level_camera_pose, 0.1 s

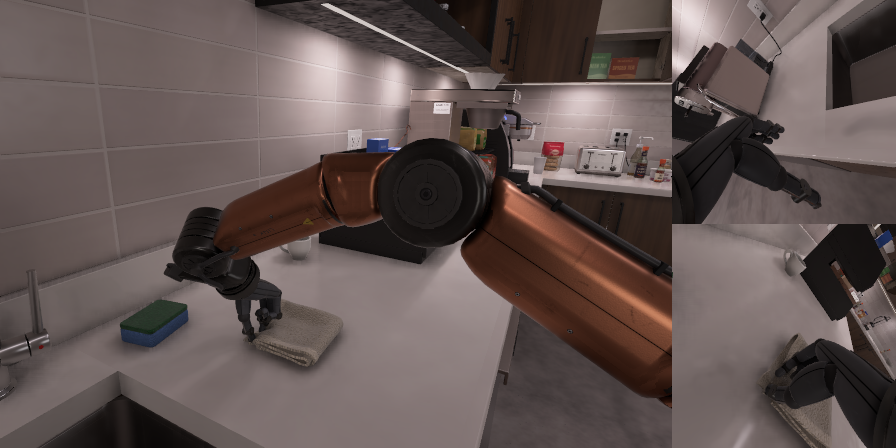R -120 355 577, 1 100 0, 48 0 87, 7, tips 12 25 105, 13 52 105, 5 36 63, -8 34 55. L -83 251 -141, 0 100 0, 96 0 28, 81, tips 13 10 103, 18 -89 104, 3 -89 105, -11 -90 102. Camera 372, 1 28 96, 100 -3 0
R470589394501600500548500587007t500500500i500500500m500500500r500500500 L479563215500600500596500528081t500500500i500500500m500500500r500500500

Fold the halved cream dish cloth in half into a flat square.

R470590395501600500548500588000t500506500i501494500
